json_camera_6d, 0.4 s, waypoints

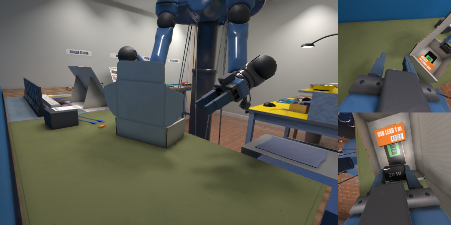R -129 -15 763, 18 98 10, -51 18 -84, 55. L 105 -19 532, -83 54 -13, -30 -24 92, 50. Base. Camera 272, 4 -97 -23
{"right": {"position": [-0.129, -0.015, 0.763], "rotation": [0.842, -0.103, -0.530, -0.508, 0.182, -0.842], "gripper": 0.055}, "left": {"position": [0.105, -0.019, 0.532], "rotation": [-0.469, -0.807, -0.358, -0.298, -0.236, 0.925], "gripper": 0.050}, "base": [0.000, 0.000, 0.000]}

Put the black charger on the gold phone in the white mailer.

{"right": {"position": [-0.123, 0.046, 0.765], "rotation": [0.862, -0.113, -0.493, -0.470, 0.181, -0.864], "gripper": 0.045}, "left": {"position": [0.105, -0.019, 0.532], "rotation": [-0.469, -0.808, -0.358, -0.298, -0.237, 0.925], "gripper": 0.050}, "base": [0.000, 0.000, 0.000]}
